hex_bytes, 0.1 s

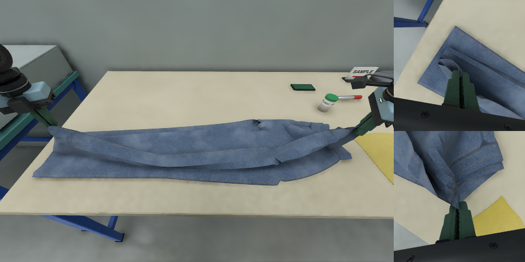R 483 336 307, 8 99 7, 43 -10 90, 3. L -459 343 343, 1 100 1, 92 -1 39, 3. Base. Head 0 48. Camera 460, 0 74 67, 100 0 0

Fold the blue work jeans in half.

7F484C7C27D97F77ACFFF8367EC7B27DF84F771F83800800800800800
